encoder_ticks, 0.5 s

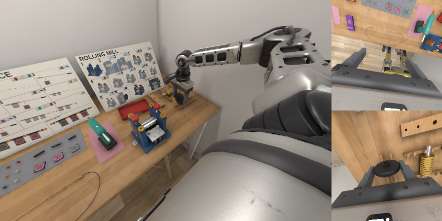R joints 107 73 -123 97 -87 73 -68, 414 -417 70, 0 0 -100, 100 0 0, 68. L joints 136 51 -102 111 -54 102 -119, 342 207 351, 0 0 -100, 0 -100 0, 110. Torso joints 390. Base. Head -40 46. Camera 102 -52 464, 53 -45 -72, -64 -77 0
3266,2880,646,3151,1059,2874,1275,68,3598,2632,887,3313,1429,3214,693,110,390,0,0,2048,1592,2572

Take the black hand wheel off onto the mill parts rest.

3247,2873,643,3149,1054,2853,1281,58,3598,2632,888,3313,1429,3214,693,110,390,0,0,2048,1593,2572
